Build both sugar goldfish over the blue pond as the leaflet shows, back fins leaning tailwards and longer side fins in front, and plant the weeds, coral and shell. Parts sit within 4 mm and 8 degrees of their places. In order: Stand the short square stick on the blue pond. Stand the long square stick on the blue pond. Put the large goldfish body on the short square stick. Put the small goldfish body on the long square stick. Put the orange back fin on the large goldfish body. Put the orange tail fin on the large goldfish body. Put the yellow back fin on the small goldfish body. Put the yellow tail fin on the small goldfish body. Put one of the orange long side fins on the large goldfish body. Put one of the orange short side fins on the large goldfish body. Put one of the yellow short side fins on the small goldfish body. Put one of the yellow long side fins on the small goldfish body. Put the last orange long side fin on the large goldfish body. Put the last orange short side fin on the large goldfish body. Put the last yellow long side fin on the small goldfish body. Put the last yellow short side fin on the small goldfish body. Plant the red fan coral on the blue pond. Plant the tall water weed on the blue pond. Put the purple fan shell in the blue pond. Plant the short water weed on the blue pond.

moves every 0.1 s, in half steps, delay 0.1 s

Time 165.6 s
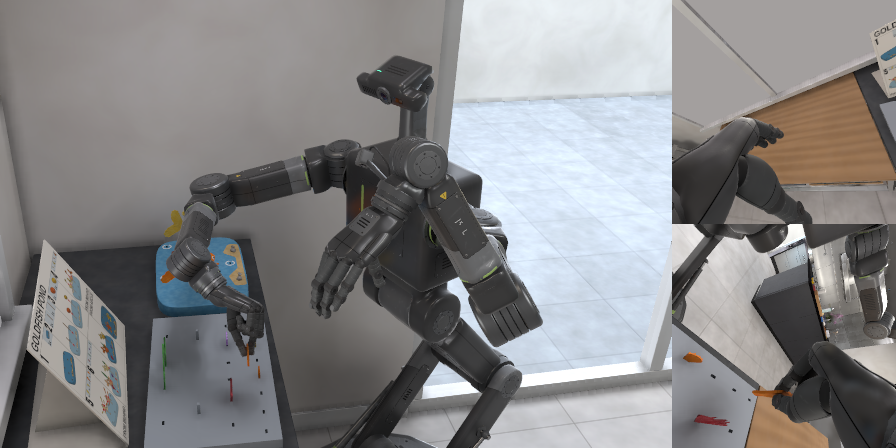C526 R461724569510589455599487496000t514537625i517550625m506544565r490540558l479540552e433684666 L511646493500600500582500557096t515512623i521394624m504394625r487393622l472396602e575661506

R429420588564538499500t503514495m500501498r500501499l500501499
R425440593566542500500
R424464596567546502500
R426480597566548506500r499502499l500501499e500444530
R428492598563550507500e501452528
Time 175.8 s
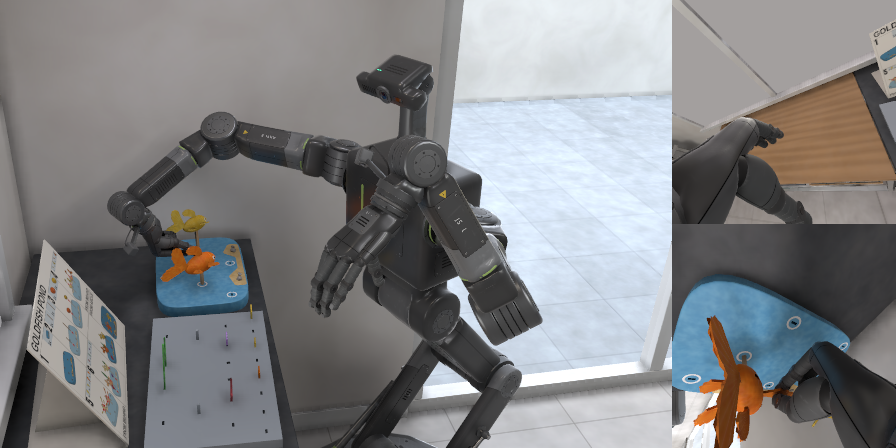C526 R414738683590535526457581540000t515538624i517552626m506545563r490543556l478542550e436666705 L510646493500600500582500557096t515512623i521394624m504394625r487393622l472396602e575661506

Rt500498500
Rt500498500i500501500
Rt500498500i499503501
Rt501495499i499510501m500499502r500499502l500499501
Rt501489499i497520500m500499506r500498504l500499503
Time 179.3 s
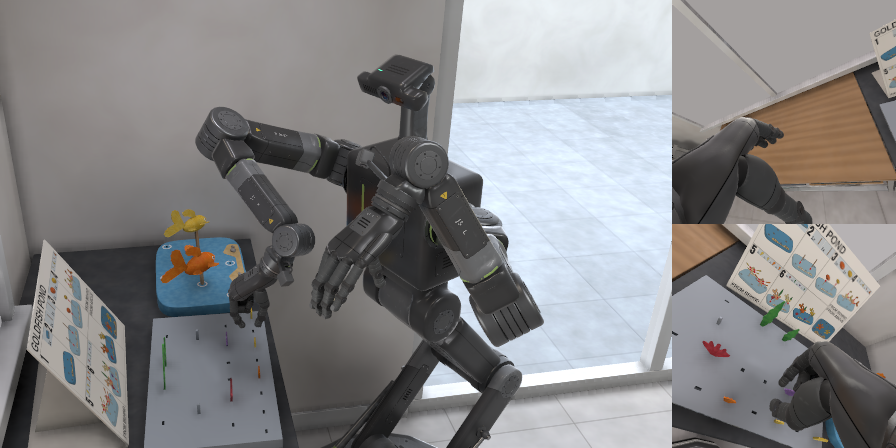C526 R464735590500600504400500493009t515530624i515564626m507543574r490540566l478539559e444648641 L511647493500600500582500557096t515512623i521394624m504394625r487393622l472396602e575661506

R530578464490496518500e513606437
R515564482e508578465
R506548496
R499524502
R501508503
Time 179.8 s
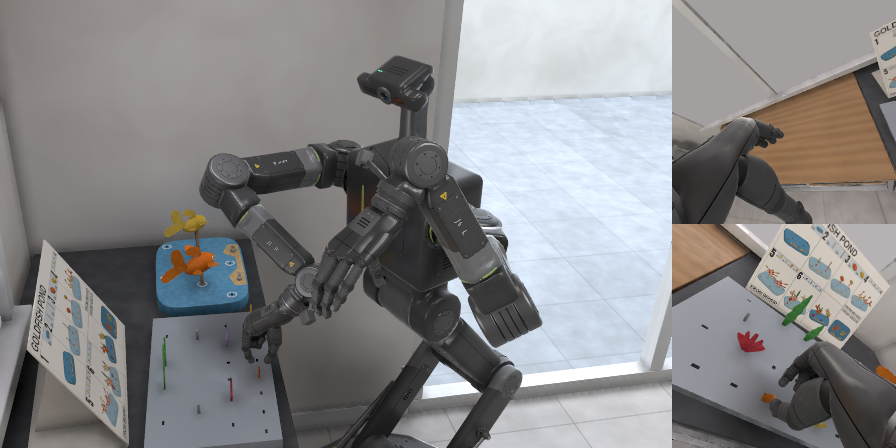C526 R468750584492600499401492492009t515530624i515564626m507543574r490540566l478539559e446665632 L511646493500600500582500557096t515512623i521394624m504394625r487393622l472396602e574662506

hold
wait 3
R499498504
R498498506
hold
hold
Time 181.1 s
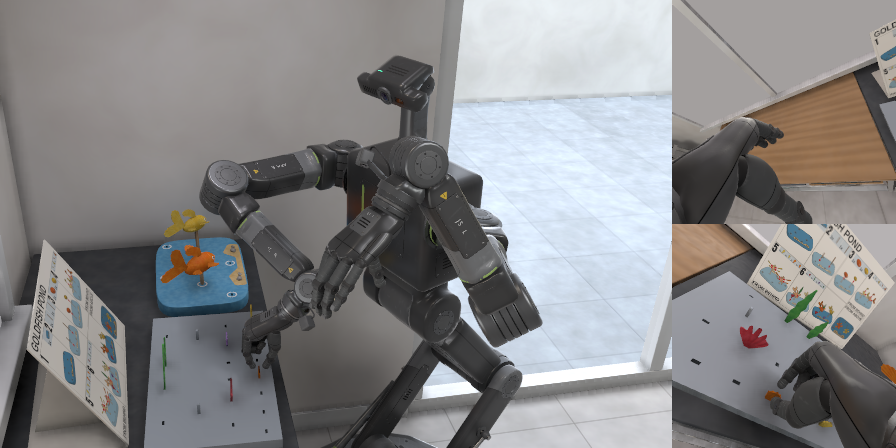C526 R468753584492600499401492491003t515533624i516559626m507543574r490540566l478539559e445669633 L511646493500600500582500557096t515512623i521394624m504394625r487393622l472396602e574662506

R499516502t500504500i501494500
R501506504t499504500i500494500
Rt500505500i500495499
Rt500501500i500497499
R501494503t501506498i501494498m500500499r500500499
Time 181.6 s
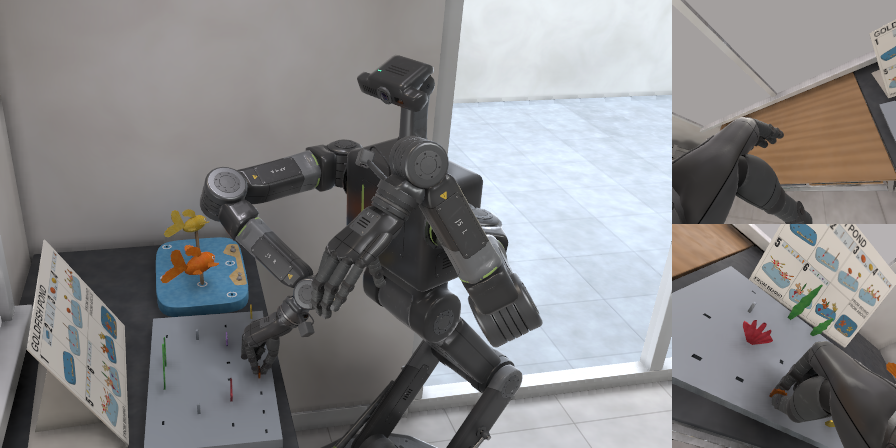C526 R467756584492600499401492492000t515537625i516552626m507543574r490540566l478539559e445673633 L511646493500600500582500557096t515512623i521394624m504394625r487393622l472396602e574661506

R501490503t501511496i501492497m500500497r500500497l501501498
R501478503t502514495i502490496
R499464502t501514495m500500497r500500497l501501497
R496444505501500498500t501513496i501492497m500500497r500500497
R492428510501502492500m500500497l500500498
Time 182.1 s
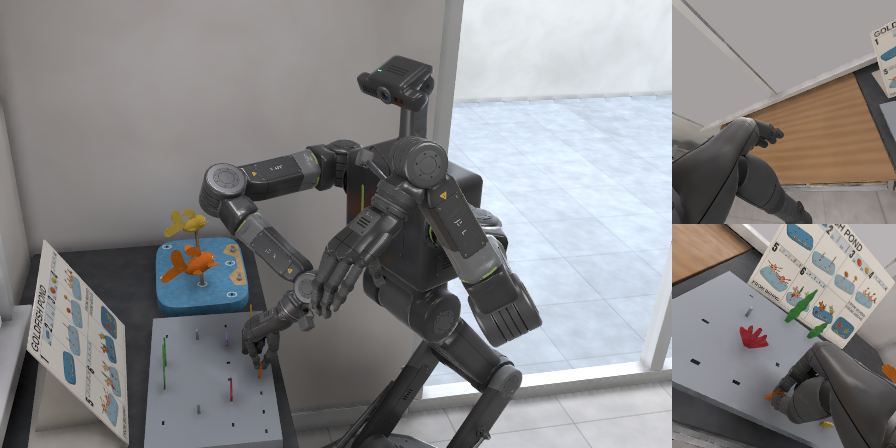C526 R467751584492600499401492492000t515536625i517549625m507543571r490540562l479540556e445671634 L511646493500600500582500557096t515512623i521394624m504394625r487393622l472396602e574661506

R485408520503504484500m500500497r500500497l500500498e476438551
R476394526503504480500e475418565
R472384531502506475500i501493497m500500497r500501497l500501498e476416583
R469384536503506473500e479426592
R458392547504506472500m500500497r500501498l500501498
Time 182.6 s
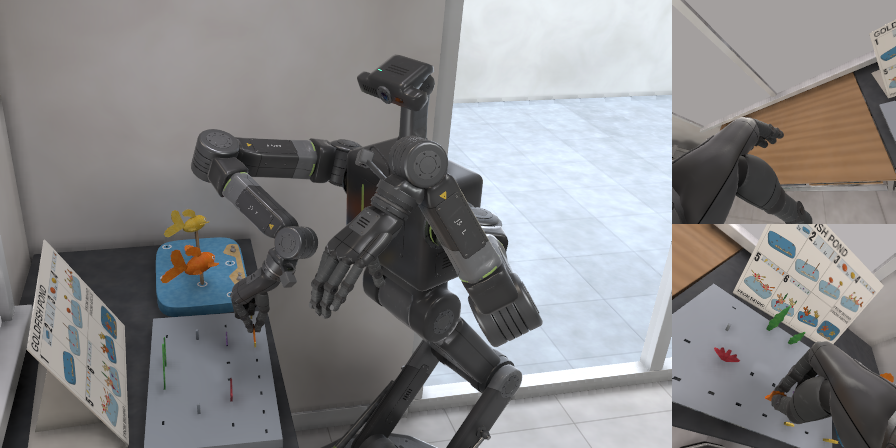C526 R463728589507600501400507495000t515536625i517549625m507543566r490541558l478541553e439656647 L511646493500600500582500557096t515512623i521394624m504394625r487393622l472396602e575661506

R448404558504506470500
R436424573503508467500
R426444584502508469500t502514495m500501499r500501499l500501499
R419468593504508472500
R418484596503506473500e501524619
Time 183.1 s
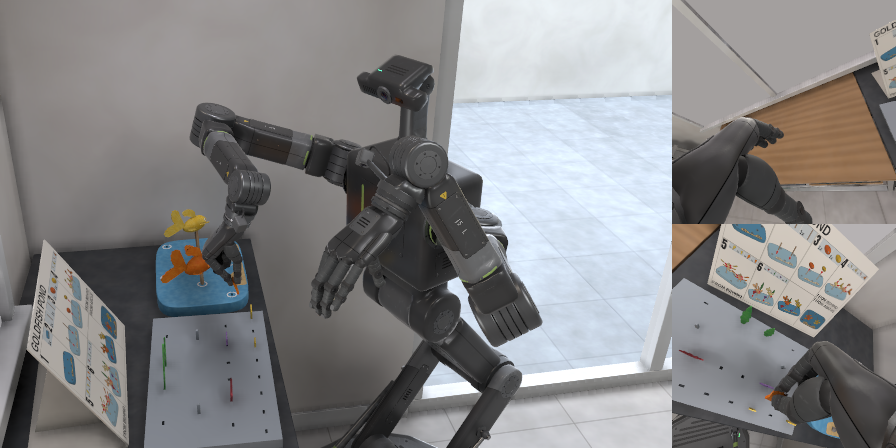C526 R448709607533594502406533502000t515536625i517549625m507544563r490542557l478542551e434650682 L511646493500600500582500557096t515512623i521394624m504394625r487393622l472396602e575662506

R418496596503506473500e508526611
R418500596503506473500e513526602
R417502598505506474500e516528588
R417502598505506474500e518524576
R420502597504506476500
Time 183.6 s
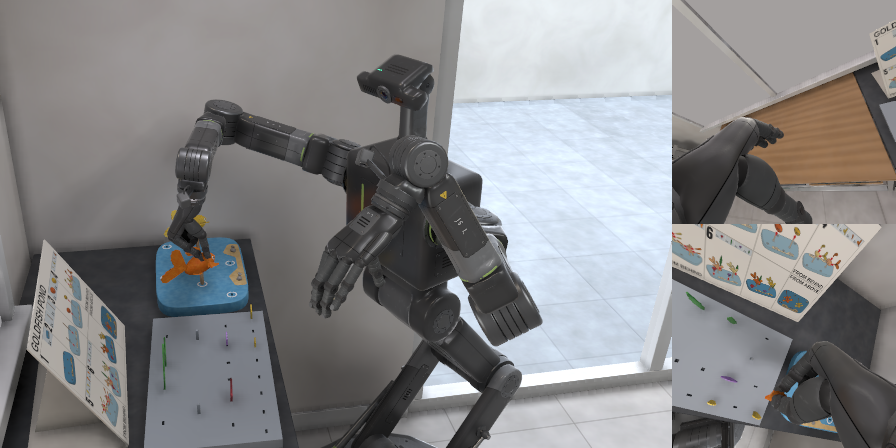C526 R429708629554584502416553507000t515536625i517549625m507544563r490542556l478542551e437656705 L511646493500600500582500557096t515512623i521394624m504394625r487393622l472396602e575662506

R418500596502506475500
R420500597502504475500
R420502597502504475500
R420508595504506476500
R420520595505506474500e493508489
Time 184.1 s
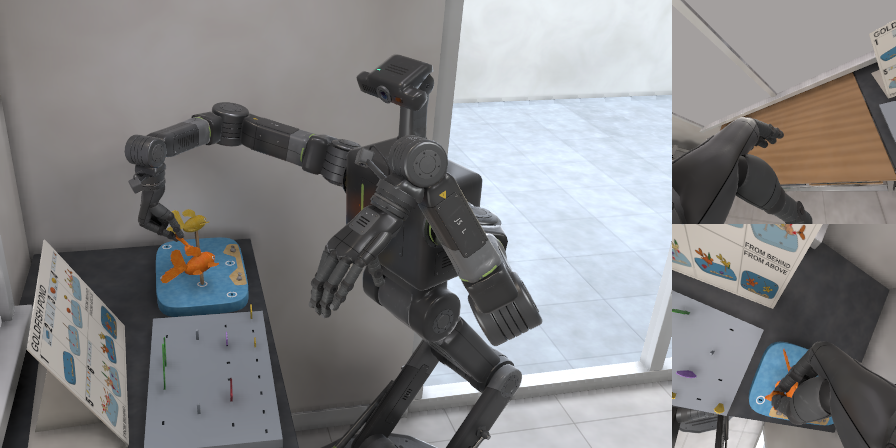C526 R411708650569573501428568512000t515536625i517549625m507544563r490542556l478542551e439660713 L510646493500600500582500557096t515512623i521394624m504394625r487393622l472396602e575662506

R425536588505506472500i501494498m500501499r500501499
R429554583504506472500
R439576572504506472500
R451592561503506473500
R474598544503506478500
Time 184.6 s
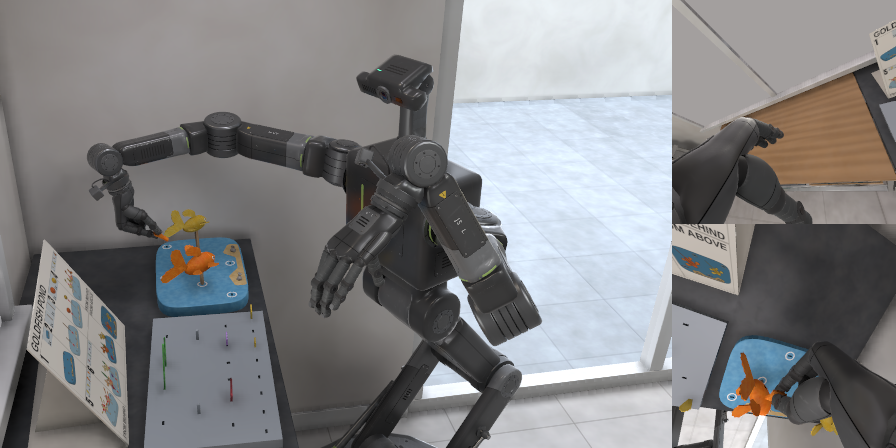C526 R394722671585552498449584518000t515537624i517550625m507545562r490543556l478542551e435668703 L510646493500600500582500557096t515512623i521394624m504394625r487393622l472396602e575662506

R497594533504504482500
R523568519503502491500
R542542508
R548522502e516494557
R543514498
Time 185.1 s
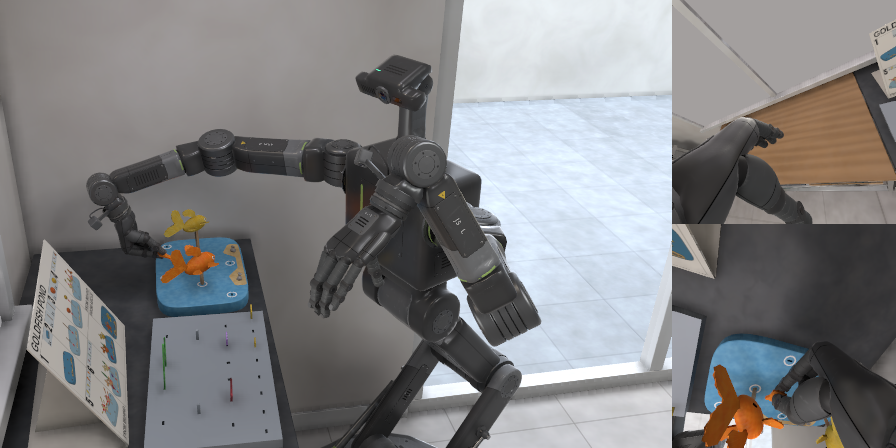C526 R397737675590545498457588520000t515537624i517550625m507545562r490543556l478542551e434675701 L510646493500600500582500557096t515512623i521394624m504394625r487393622l472396602e575662506

R528506497
R511502498
Rt503514495
hold
hold
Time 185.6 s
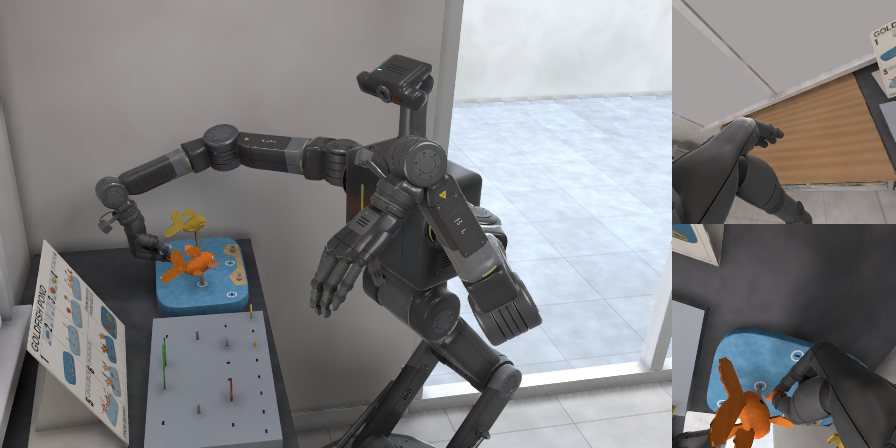C526 R402739675589545498456588520000t515537624i517551625m507545562r490543556l478542551e436674707 L510646493500600500582500557096t515512623i521394624m504394625r487393622l472396602e575661506

hold
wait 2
R504496499
hold
hold
R502498501
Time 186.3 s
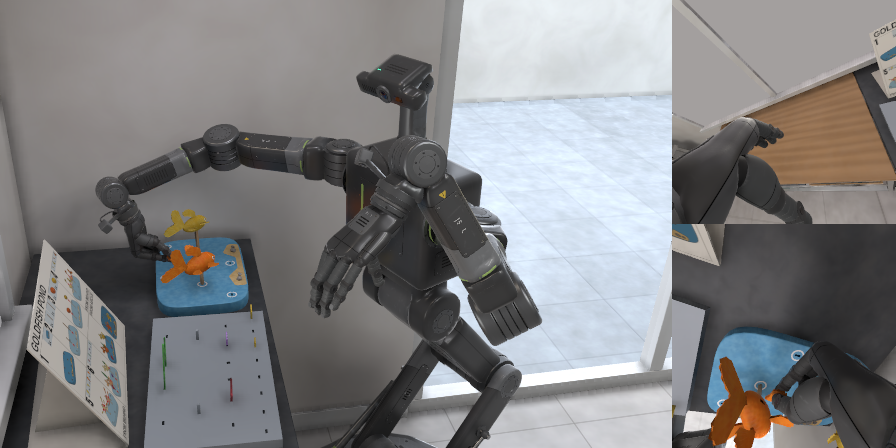C526 R402739675589545497456588520000t515537624i517551625m507545562r490543556l478542551e436674708 L510646493500600500582500557096t515512623i521394624m504394625r487393622l472396602e575661506

hold
R504500499503500499500
R507500498509500499500
R509500499511500500500
R509498499508500501500
R511500500
R513502500
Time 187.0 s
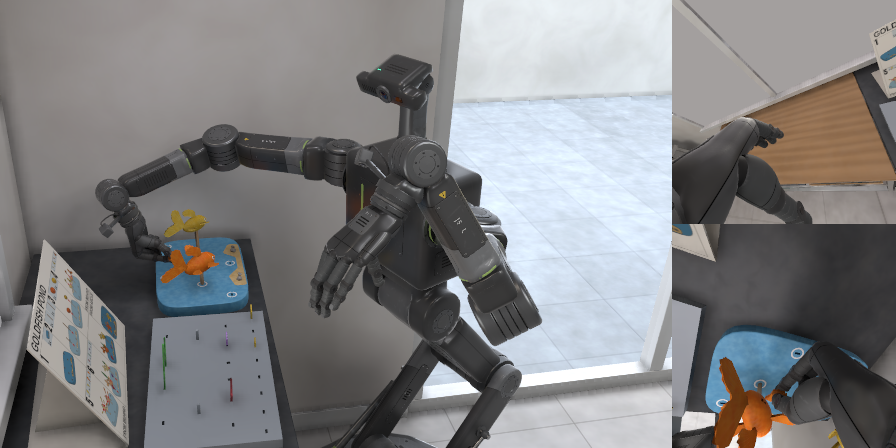C526 R403739674589545500457587525000t515537624i517551625m507545562r490543556l478542551e436674707 L510646493500600500582500557096t515512623i521394624m504394625r487393622l472396602e575661506

R514504503
R515502501
R515502501
R513502498
R513504500
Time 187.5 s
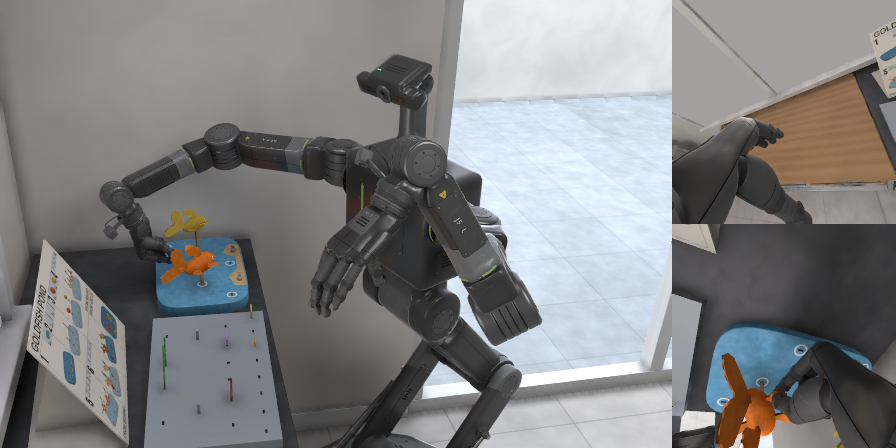C526 R406740675589545500457587525000t515537624i517551625m507545562r490543556l478542551e437674709 L510646493500600500582500557096t515512623i521394624m504394625r487393622l472396602e575661506

R513504500
R513504500
R513502500
R511502500
R508500501
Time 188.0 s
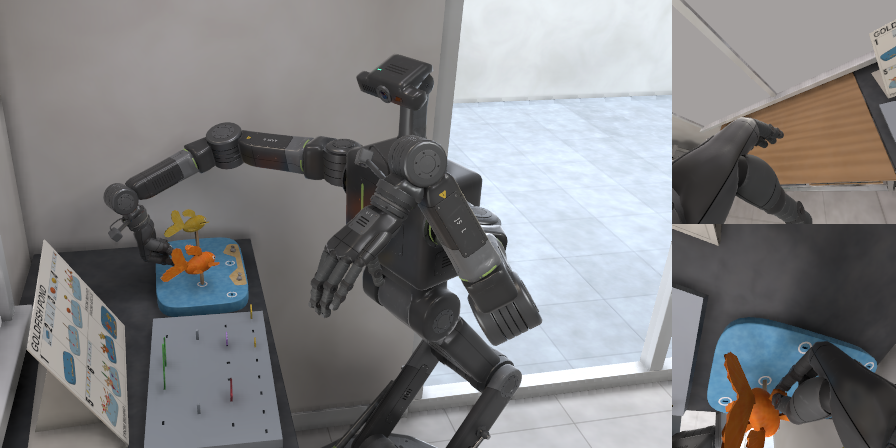C526 R409741674589545500457587525000t515538624i517551625m507545562r490543556l478542551e438674712 L510646493500600500582500557096t515512623i521394624m504394625r487393622l472396602e575661506

hold
hold
hold
Rt501507498i500496499
R506500500t499500500i500501500
Rt500499500
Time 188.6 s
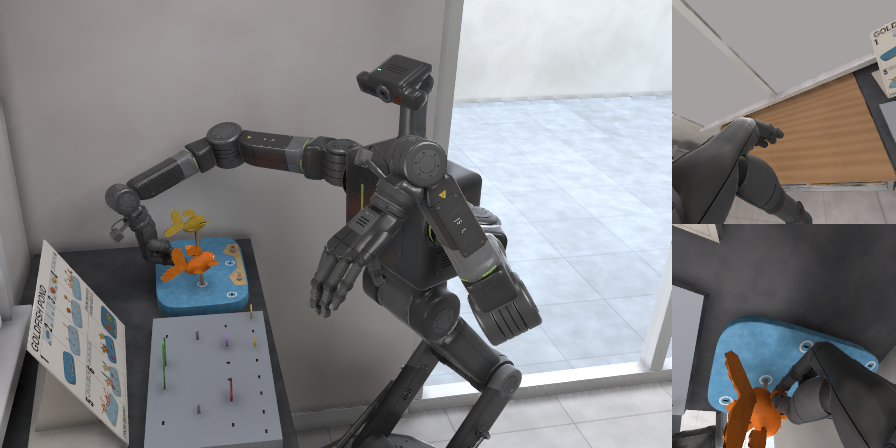C526 R409742674589545500457587525000t515537624i517551626m507545562r490543556l478542551e438674712 L510646493500600500582500557096t515512623i521394624m504394625r487393622l472396602e575661506

Rt501499500i500502501
Rt501499500i499503501
Rt501498499i499505501
Rt500492499i498514500m500499504r500499504l501498502
R497496501t500491500i498515500m500498507l500499502
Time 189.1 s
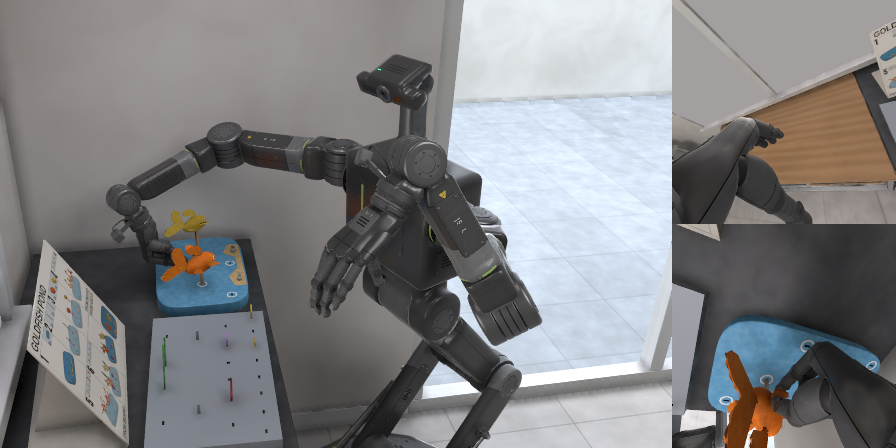C526 R410742674589545500457587525001t515534624i516553626m507545563r490543556l478542551e438675712 L510646493500600500582500557096t515512623i521394624m504394625r487393622l472396602e575661506

R485490501t500495500i499510499m500499508r500498507l500499504
R470482500t500500501i500502499l500499503
R461468497501498503500t500503500m500500504r499500503l501498504
R460456493502496507500r500500502l501499504
R489430482507488515500m499500502r500500502l501499503
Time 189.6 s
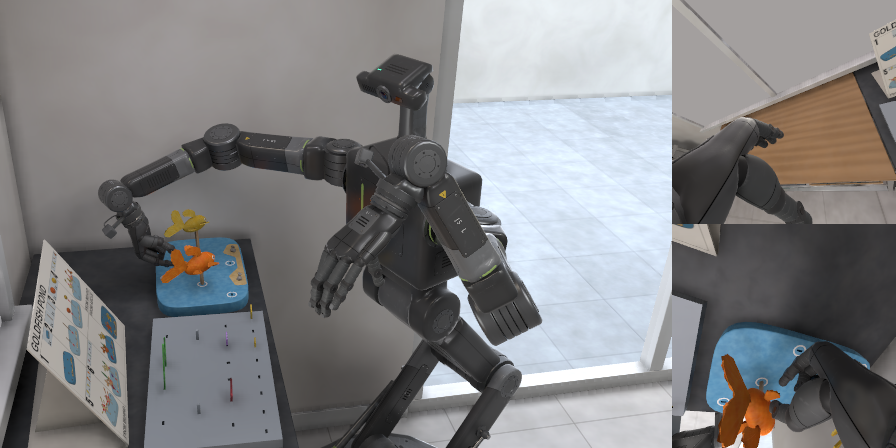C526 R403737674589546501455586525010t515529624i515564625m507543573r490541564l479539557e436673707 L510646493500600500582500557096t515512623i521394624m504394625r487393622l472396602e575661506

R523410470512482525500m499500502e510448527
R554396461516476533500r500500501l500500501e520440545
R565398459517476536500
R576402452517476536500
R580412447517474536500e508454503
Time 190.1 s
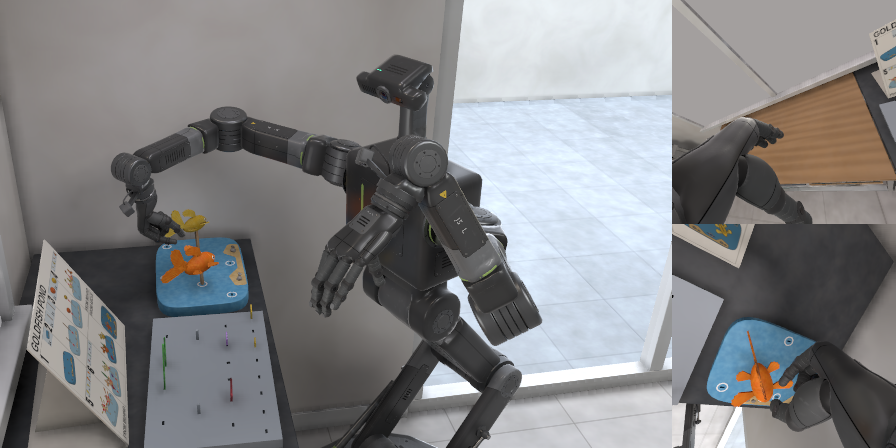C526 R411718667575564520433570525009t515530624i515564625m506543574r490541566l479539559e439664713 L511646493500600500582500557096t515512623i521394624m504394625r487393622l472396602e575662506

R591432440519474536500e503440484
R599450435518472538500e501418460
R606482433519474536500e496422444
R606508433517472536500e492426419
R599544439519474536500e485444391
